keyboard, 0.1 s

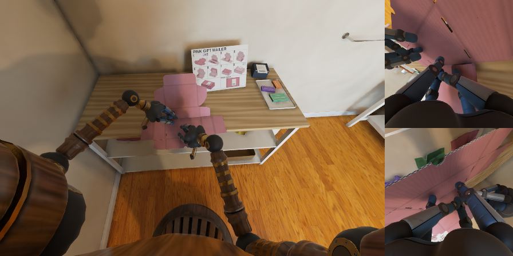R -41 766 500, -49 62 61, -39 -79 48, 0, tips 0 28 161, 32 4 190, -1 36 190, -47 -18 190. L -140 754 589, 59 79 13, -77 61 -19, 0, tips 0 -26 162, 24 -6 188, -1 -35 190, -32 -3 190. Base. Head 8 55. Camera 1607, 0 82 57, 100 0 0

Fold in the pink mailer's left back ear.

R> d9 s21 i1 q3 j1 ring 7 8 0 L> d2 r1 s2 k1 q3 j2
